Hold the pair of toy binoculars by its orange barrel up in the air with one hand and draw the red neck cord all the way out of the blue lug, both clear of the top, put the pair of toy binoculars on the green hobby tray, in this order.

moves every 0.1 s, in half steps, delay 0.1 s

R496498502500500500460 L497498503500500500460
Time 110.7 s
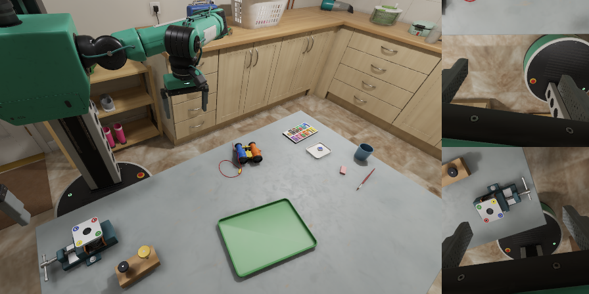C544 R406590287500600500408500461110e315547303 L476603394499600500408499460110e494559485

R501500508498498496460 L505500504499500502460e496492502
R508504518497494492460 L516506506499502504460e492488509
R521512537492488485473 L535512509498504506467
R535520554490482478500 L552520513496506510500
R544526568490480472500 L566526515497506513500
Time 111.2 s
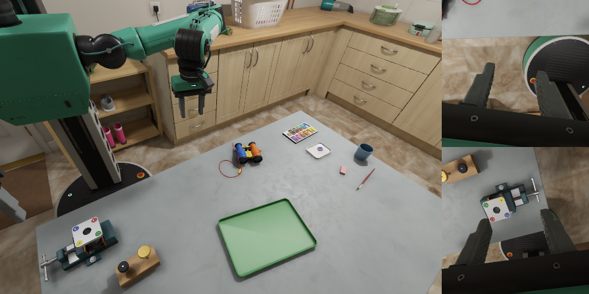C544 R410592293508600496411506455059e314548302 L482605395495600498408495462049e492557488

R548528573488480471500 L572528515497506513500
R548530576488478471500 L575528515497506513500
R548530576488478471500 L575528515495506512500
R549530575488478471500 L575528515495506512500
R549528575487478470500 L575528515497506513500
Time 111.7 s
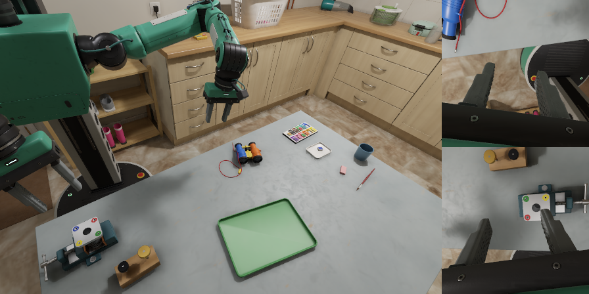C544 R425601314538592489427522435059e314555300 L504614399481598495407480469049e490554492

R548528576488478471500 L575530515497508513500
R548528576488478471500 L575530512495508512500
R549528575488478471500 L575528515496506510500
R548528573488478471500 L575528515498506511500
R546530575488478471500 L573530513497506513500
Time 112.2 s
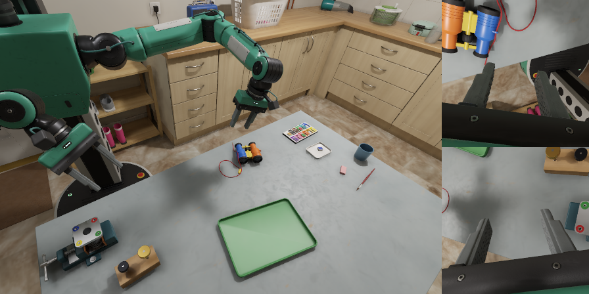C544 R439609334563577489449529419059e320563301 L525623403468595493409468476049e494565487

R549528575488478471500 L572532512497506513500
R549528575488478471500 L569538512496506510500
R549528575487478470500 L566544513496508510500
R543526569487478470500 L550550509498508511500
R538524563488478471500 L530554505497506513500
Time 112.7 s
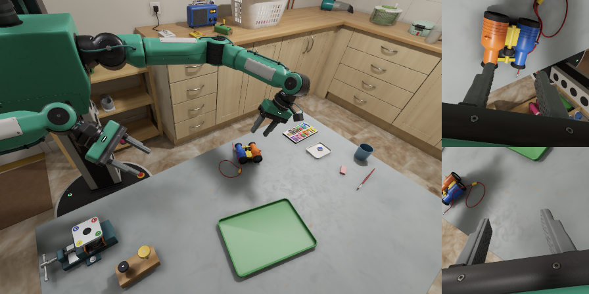C544 R452617352581559495473529408059e329575303 L543633406457590492412457482049e499582478

R527516548490482475500 L514546502496504510500
R518510531493488481500 L503530503499504507500
R507504517496492489500 L497514503
hold
hold
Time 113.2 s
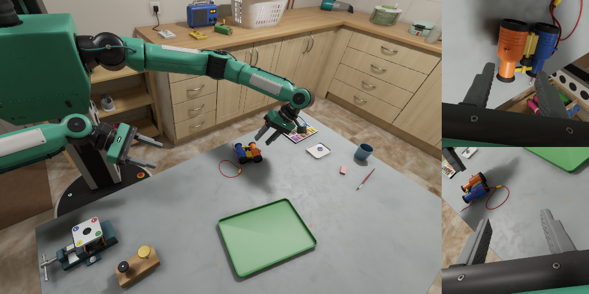C544 R458621361589545502489526404059e333589306 L546643407450586492415450486049e500593469

hold
L497498500
hold
hold
R496496502 L493494502
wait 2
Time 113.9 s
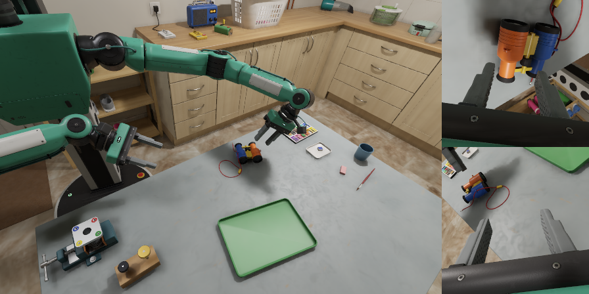C544 R458620361589545502489526404059e333589306 L546642407451587492415450486049e500592470

hold
R497498500 L498512490
L494528479
L490540475
L486542480
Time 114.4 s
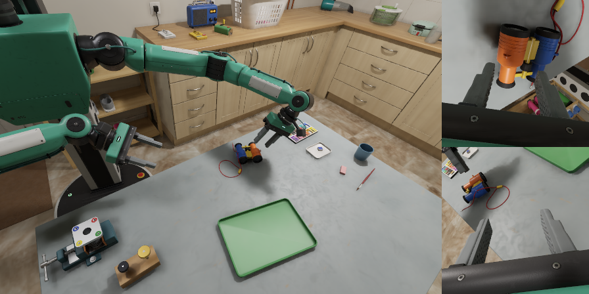C544 R458620361589545502489526404059e333589306 L545647404450587492415450486049e500596467

L482538487
L481528494498502499500
L484518500
L489510501
hold
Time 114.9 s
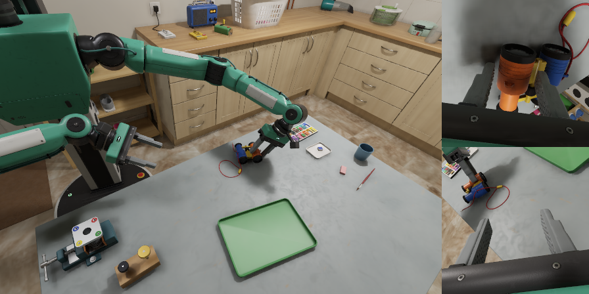C544 R458620361589545502489526404059e333589306 L542655401451587492414450487049e499598467

hold
hold
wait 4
L497496503500500500477
hold
hold
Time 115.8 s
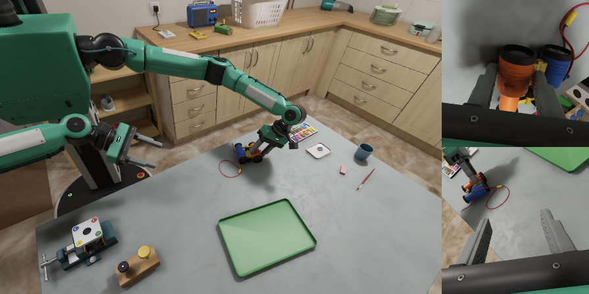C544 R458620361589545502489526404059e333589306 L542656401451587492414450487039e499598467

hold
R499500502498500499500 L497490500
R502502504498498499500 L496478502
R509506508496494499500 L494458500
R516512512493492499500 L493434499500502500500
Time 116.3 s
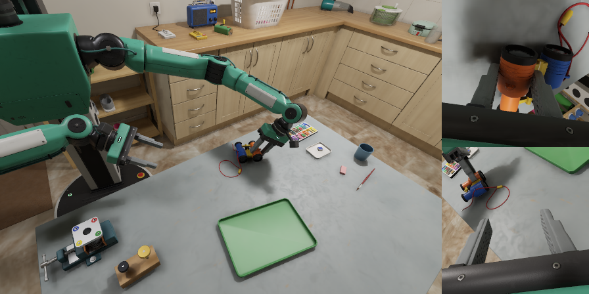C544 R458621361590544503491525404059e333589306 L542653401451587492414450487039e499597468

R522516514493492499500 L487418494500504500500
R525516514494492498500 L479412487500508500500
R526516512494490498500 L469416475500510500500
R525516511493490499500 L461422466499510502500e506494478
R526516510493490499500 L455432461500510503500e507490474
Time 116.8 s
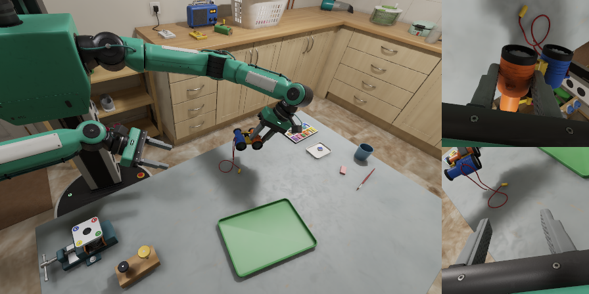C544 R466626365590544508500518402059e340589310 L536630395451587496413450493039e500592467

R526516512493492499500 L449438455502508501500e507492471
R528516511493492499500 L446444450500508500500e508488470
R528514511491490498500 L444446449499510502500e508478470
R527514508491490498500 L444448449499510502500e508476467
R527514508493490499500 L443448447500510500500e507478461
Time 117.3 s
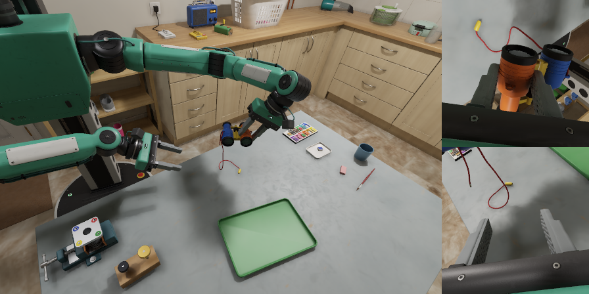C544 R475631367589543513509511401059e347588314 L522615382450587501413450500039e502587460

R527512508493492499500e525502520 L447452451500508500500e507478461
R524510505493492499500e522508517 L453456456499508502500e504476461
R519508506494492498500e517506514 L462464467499508502500e505478470
R510504504496494499500e512504511 L472474478500506500500e503486476
R503502503 L484486488500504500500e502492483
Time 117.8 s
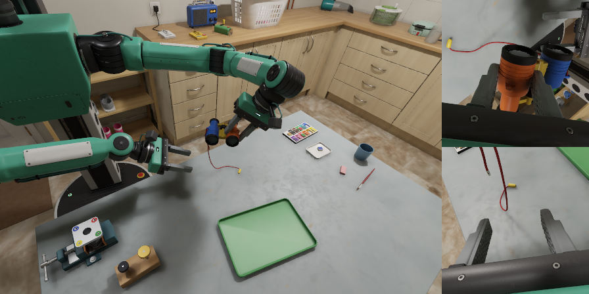C544 R481634369588544517516505401059e352589318 L511605371450587504414450507039e504581453

R500498503498498499500 Le501498490
hold
hold
hold
hold
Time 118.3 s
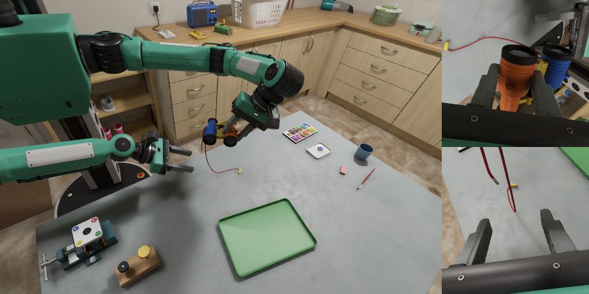C544 R481634369588543518517505402059e352589318 L511605371450586505414450508039e504580452

hold
hold
hold
R497498500
hold
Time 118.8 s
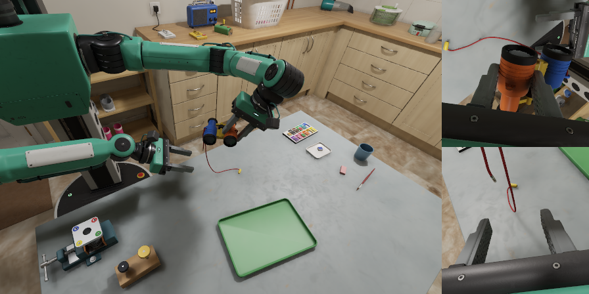C544 R481634369588543518517505402059e352589318 L511605371450586505414450508039e504580452

hold
hold
hold
hold
hold
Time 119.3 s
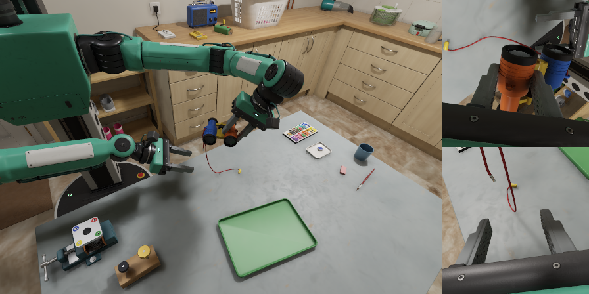C544 R481634369588543518517505402059e352589318 L511605371450586505414450508039e504580452

hold
hold
hold
hold
hold
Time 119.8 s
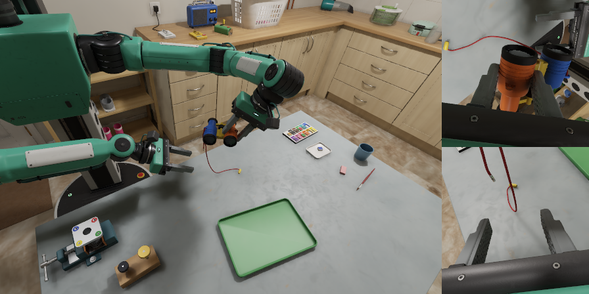C544 R481634369588543518517505402059e352589318 L511605371450586505414450508039e504580452

R510506506
R526512510e524518524
R545512513503502500500e535522536
R556508512e546508545
R553502512
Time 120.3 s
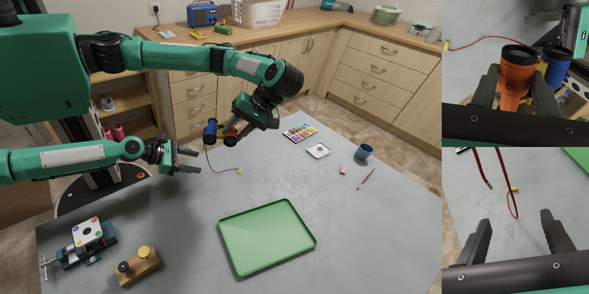C544 R491637371588543518517506402059e359592325 L511605371450587505414450508039e504580452

R542492510
R527490505
R516494503
hold
R499496502
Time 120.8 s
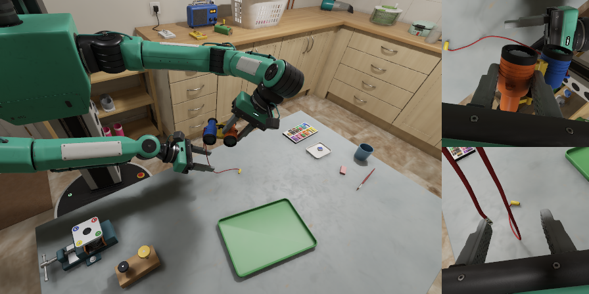C544 R498636372589543517516506402059e365589331 L511605371450586505414450508039e504580452

R496496502502500501500
hold
hold
hold
hold
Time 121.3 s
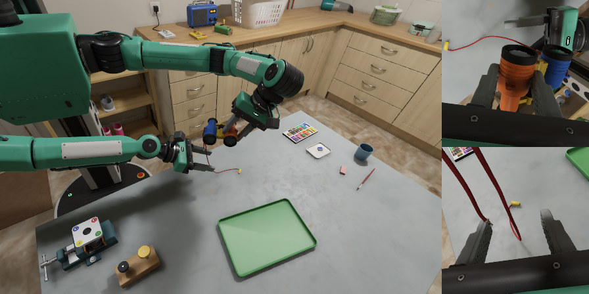C544 R498636372588544518516507402059e365587331 L511605371450586505414450508039e504580452

R496498502
hold
R496498502
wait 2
R496498502500500500460
R496498502500500500460
R496498502498500499460
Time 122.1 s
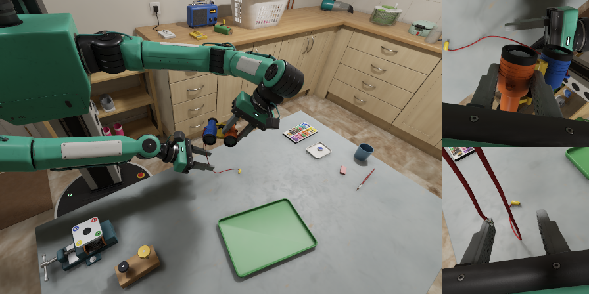C544 R498636372588544518516507402040e365588331 L511605371450586505414450508039e504580452

R496498502498500499470
hold
hold
R491494498 L497498500497500500500
R480486493500502503500 L497502500494500500500
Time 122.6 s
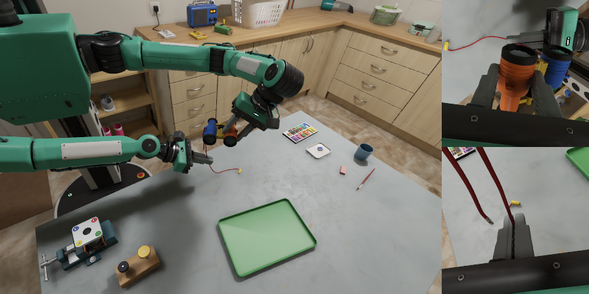C544 R498636372588543517516506402001e365588330 L511605370450586504414450508039e504580452

R460474481500504503500 L496508499489500501500
R439462473499506504500 L496516499480500501500
R422454464498506506500 L496520499477500502500
R417450462499506507500 L496522499476500503500
R421442457499506507500 L497524497476500503500
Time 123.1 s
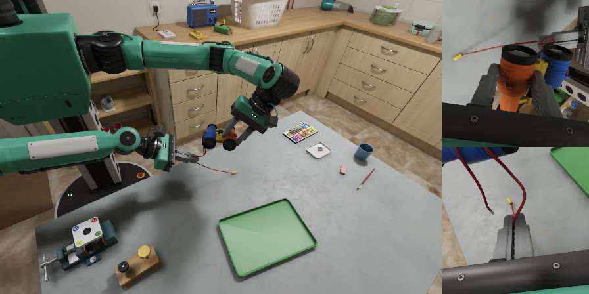C544 R484628365587547513512506401001e356583320 L510609370449586492414451515039e503581458

R433430458499506507500 L497524497476500503500
R464420466499506507500 L497524497475500502500
R507414477498506509500 L498522499475498502500
R537416488496504507500 L498522499476498503500
R551428497498504506500 L498520499477500502500
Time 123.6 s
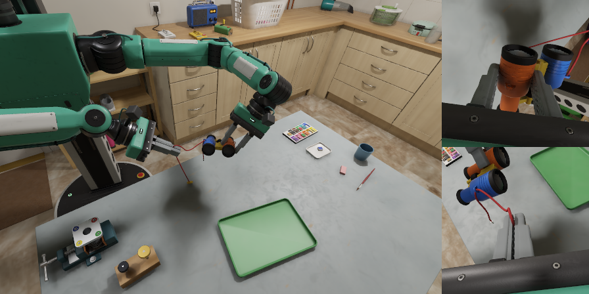C544 R476607356585553507505505400001e346562313 L510617369447580472415453526039e501581468

R545448497500506506500 L497514497480500501500
R530464499499504504500 L496508499485500502500
R513478501499502502500 L497502500492500501500
R503490500500502500500
L497496500
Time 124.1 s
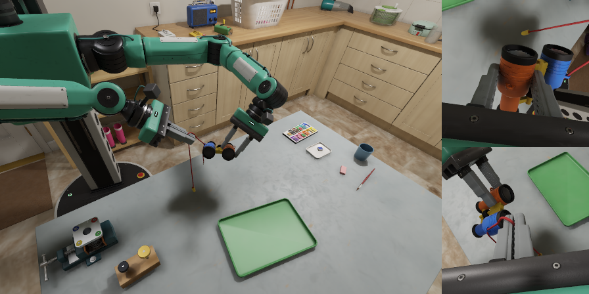C544 R485597355583556504502505400001e353549322 L510620368446575462416456532039e500579474

hold
hold
hold
hold
hold
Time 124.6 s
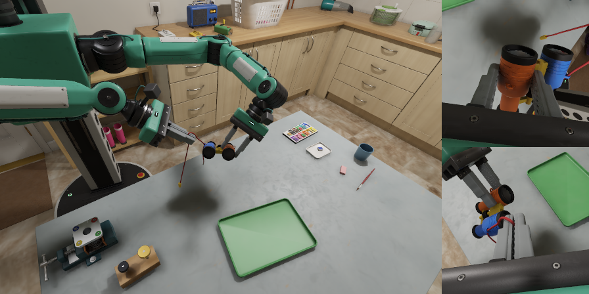C544 R485597355583556504502505400001e353549323 L510620368447575462416456532039e500579474

hold
hold
hold
hold
hold
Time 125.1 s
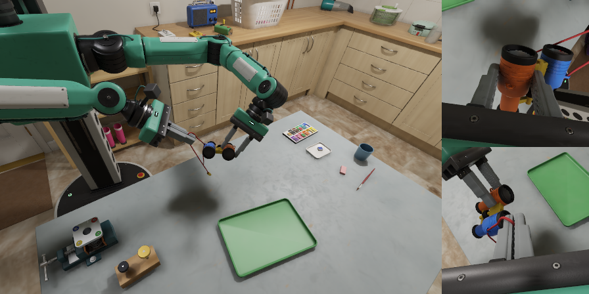C544 R485597355583556504502505400001e353549323 L510620368447575462416456532039e500579474

hold
hold
hold
hold
hold
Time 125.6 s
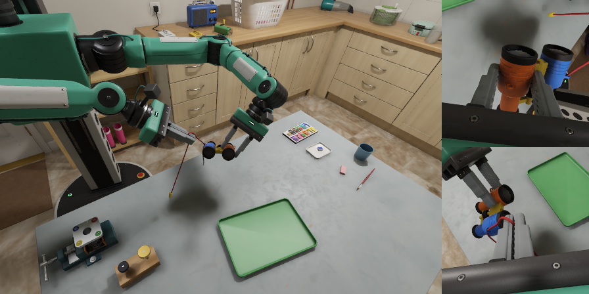C544 R485597355583556504502505400001e353549323 L510620368447575462416456532039e500579474

hold
hold
hold
hold
hold
